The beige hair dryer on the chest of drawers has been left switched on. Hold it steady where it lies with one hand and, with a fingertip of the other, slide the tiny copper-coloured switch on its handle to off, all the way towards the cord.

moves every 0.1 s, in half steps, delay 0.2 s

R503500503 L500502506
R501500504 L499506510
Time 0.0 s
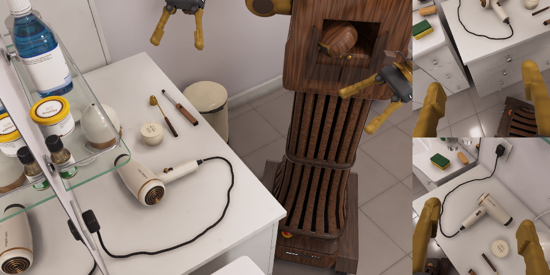C547 R472630446476563426407507536100e553560497 L574662415422560484471487595100e687600428

R499508504e488518473 L497514509e477502492
R499520504e488530473 L497526508e479516493
R501534504e488546473 L498540506e479530493
R500546506e488554473 L500550506e482544492
R500558506e485558470 L500562506e481556487
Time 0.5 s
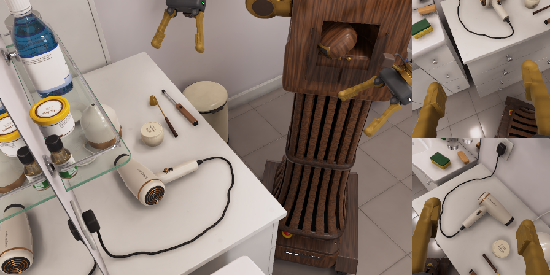C547 R472633446476563426407507536100e553562496 L574665415422561485471487595100e687601427

R499560504e482560471 L499564508e481558487
R499560504e484560472 L497564508e481556487
R499554504e486560472 L497558508e482552490
R500552506e488560473 L500556506e482550492
R501548504e490560473 L500552506e483546494
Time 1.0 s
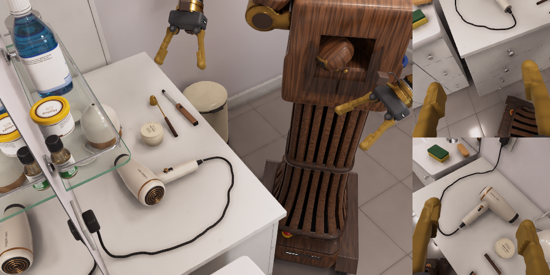C547 R472645446476563426407507536100e552572496 L574677415422561485471486595100e687613427

R501550504e490560473 L500554506e483546494
R501548504e492560474 L500552506e481544494
R501550504e490560473 L500554506e481546494
R499550504e490560473 L498554506e482548492
R499552504e488560473 L498554506e482548492
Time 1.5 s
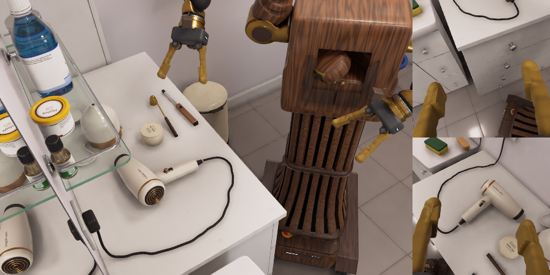C547 R473656446476563426407507536100e552583496 L574688415422561485471487595100e688625427

R499550504e488560473 L498554506e482548492
R501550504e489558475 L500552506e483546494
R501546504e491558476 L500550506e483544494
R501546504e491558476 L500550506e483544494
R499546504e491558476 L500550506e483544494
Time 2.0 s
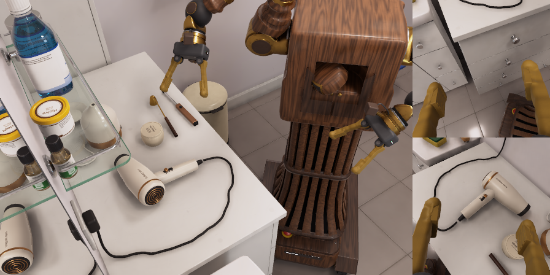C547 R473668446476563426407507536100e552594496 L574699415422561485471487595100e687636426

R499548504e489558475 L500552506e483546494
R501546504e491558476 L498550506e482542496
R501538504e497558478 L498542506e481532500
R501524504e497546478 L498528506e481520500
Le484508499
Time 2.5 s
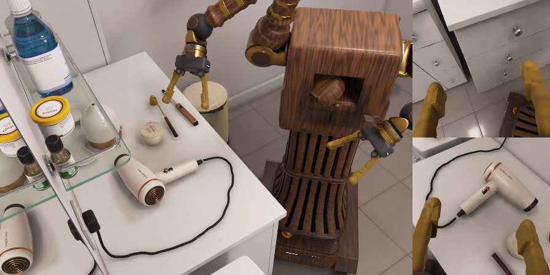C547 R473678446476563426407507536100e552605496 L574710415422561485471486595100e687646427

hold
hold
hold
hold
hold
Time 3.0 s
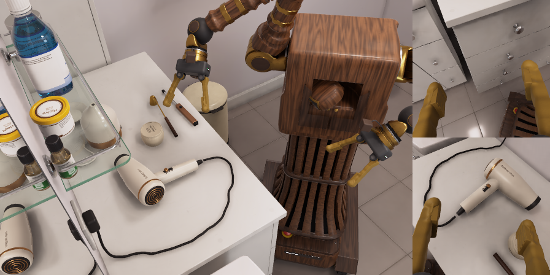C547 R472680446476563426407507536100e554611496 L574712415422561485471487595100e687649428

hold
hold
hold
hold
R495500496502496501460 L476498509497500501468
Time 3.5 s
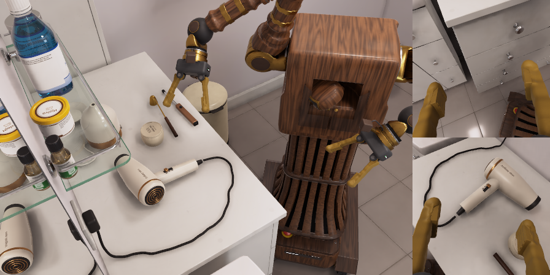C547 R473680446476563426407507536100e554611496 L574712415422561485471487595100e687649428

R491502489504492501460 L449492515496502505500
R483504475506486500460 L411486521495504509500
R479506468508482501460 L384482525492506510500
R477508463510480501460 L369480528492506512500
R475508462512480502477 L362478530491506514500
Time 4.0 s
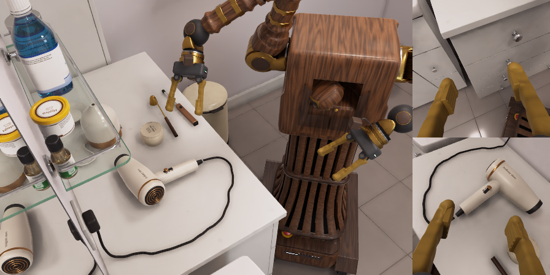C547 R471681443480565427405506531059e551610495 L564711416420558484473488595068e682652424

R477508461512480502500 L360478529491506514500
R477508461512478502500 L360480528491506514500
R477510461510478501500 L358482527491506514500
R477512461510478501500 L359484525491506514500
R479514461510478501500 L360486523491506516500
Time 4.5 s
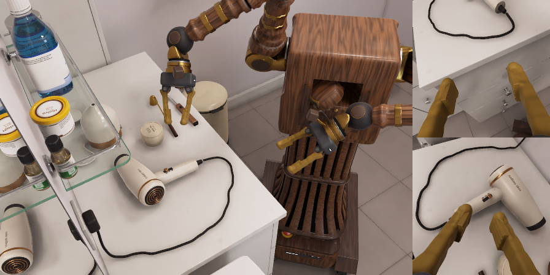C547 R466683435490571430401503516026e541611489 L535706421415550485478492597068e656657414

R481514462509478503500 L360486523491506516500
R481516462509480503500 L358490521491506514500
R483518463509480503500 L359492519491506514500
R483518463510480501500 L362498516489506513500
R486520466510480501500 L370500512489504513500
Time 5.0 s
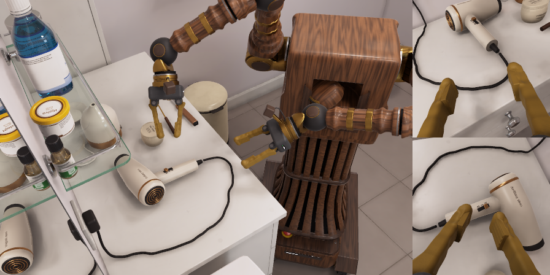C547 R461686426500576435400501501026e531614483 L505704425410541486483495598068e629664415

R490518472510484501500 L391502510492504512500
R494514481506488502500 L420502507
R497506489504492501500 L456500505496502505500
hold
L497500503
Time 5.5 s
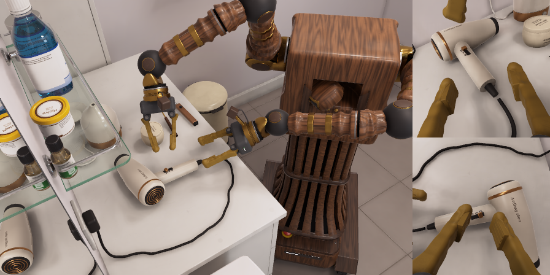C547 R459690419507580441401500489026e524618477 L482704427407534487486499599068e607671423

hold
hold
hold
hold
R503498505
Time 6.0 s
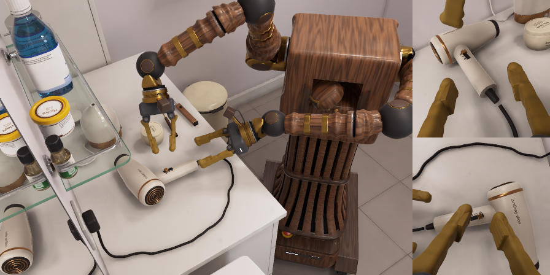C547 R459690418508581442401500487026e523619476 L480704427406532487487500599068e605672424

R502496507 L504500506
hold
hold
hold
hold
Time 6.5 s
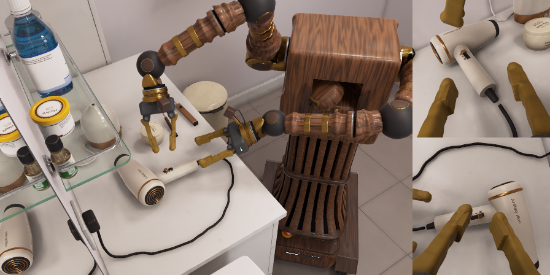C547 R459690419508581442401500487026e523619476 L480704427406532487486500599068e605672424

R501508496 L491518501
R503518491 L480534498
R503530484 L472550497
R501536484499502502500 L470554496
R502536486 L475548498
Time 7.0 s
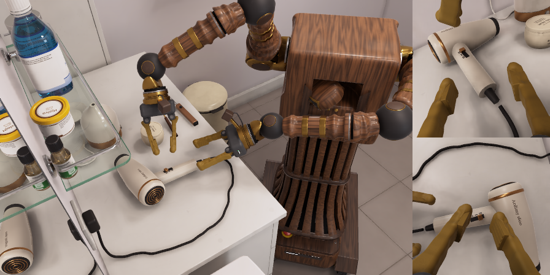C547 R459692417508581442401500487026e523619476 L478707427406532487487500599068e604674424

R504534489 L483538501500500500468
R503528492 L491522503
R502522494
hold
hold
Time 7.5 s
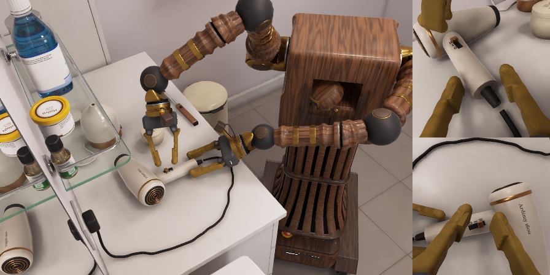C547 R459699414507581441401500488026e522622472 L473715426406532487487500599042e599682427

hold
L503502505500502500494
hold
hold
hold
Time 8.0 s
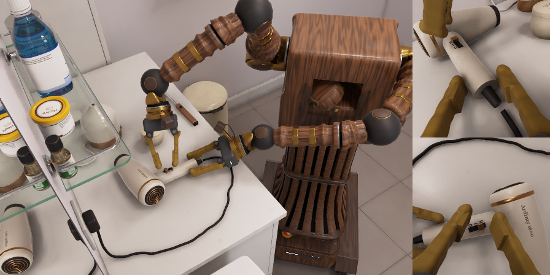C547 R459700414507581441401499488026e521622472 L473715426406532487487500599041e599682427

hold
R502512501
R501524498501498498500
R501530498
R502524501
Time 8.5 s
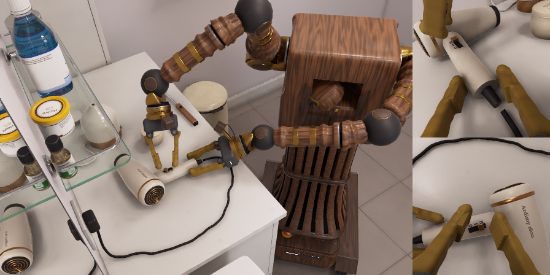C547 R459701414507581441401499488026e521622472 L473715426406532488487500599041e599682427

R505514504
R508506509
R511504510
R513502513
R515502513
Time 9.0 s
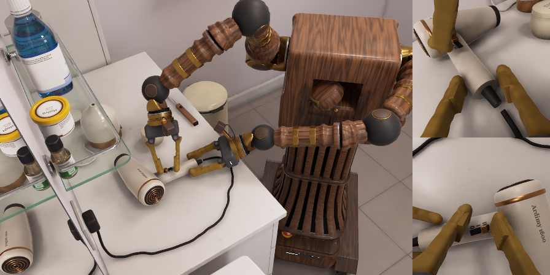C547 R460705413508581442401500487026e519624470 L473715426406532488487500599041e599682427

R518504515
R520504515
R516502514 L501502503
hold
hold
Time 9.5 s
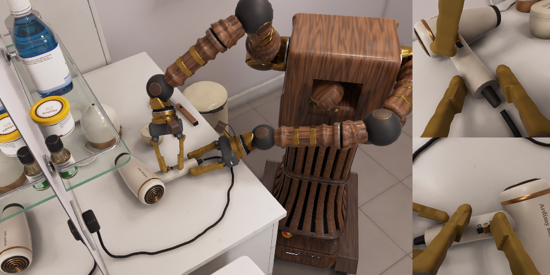C547 R462706415507581441401500487026e521622471 L473715426406532488487500599041e599682427

hold
R499496502
R494492498 L500502500498498499527
R491480495
R492470497
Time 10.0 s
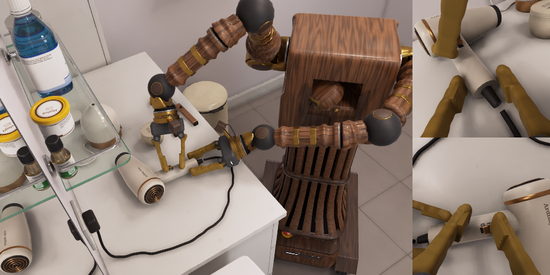C547 R463706416508581442401500487026e522622472 L473715426406532488487500599041e599682427

R495462503 L503498505500500500500
R499456510499500502540 L504494506
R499446521500500500540 L513482506
R499434529500500500540 L523466506500500500532
R499426535500500500540 L544444508
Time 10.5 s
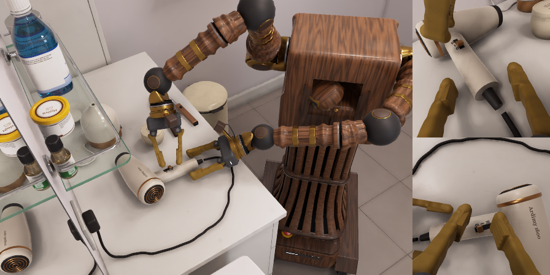C547 R462699416508581442401500487033e523621473 L473715426406532487487500599068e599682427

R498422539500500500539 L559426511
R498422544 L575420514
R498426546500500500500 L582420514
R497440541 L573434514e564436479
R496454530 L561450512e551450485
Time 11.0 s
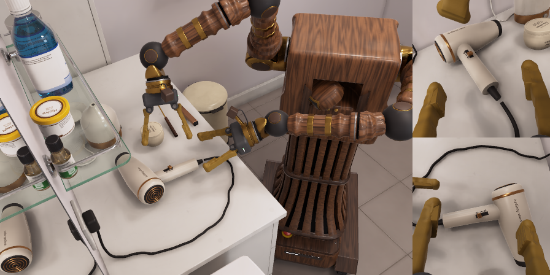C547 R461686422508581442401500487100e527616479 L482703427406532487487500599100e607673422

R498474518 L537472508e532470492
R499488510 L519488506e516490495
Le503500499
hold
hold
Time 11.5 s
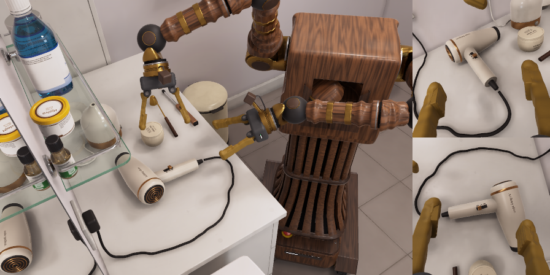C547 R461677427508581442401500487100e528613483 L493694428406532487487500599100e617663419

R501498503
hold
hold
hold
hold
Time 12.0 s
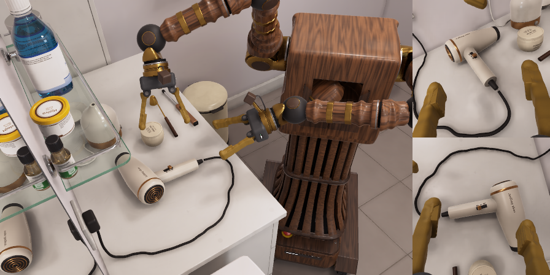C547 R460677427508581442401500487100e528613483 L493694428406532487487500599100e617663419

hold
hold
hold
hold
hold
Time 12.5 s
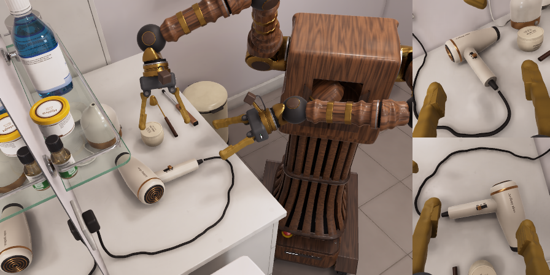C547 R460677427508581442401500487100e528613483 L493694428406532487487500599100e617663419

done
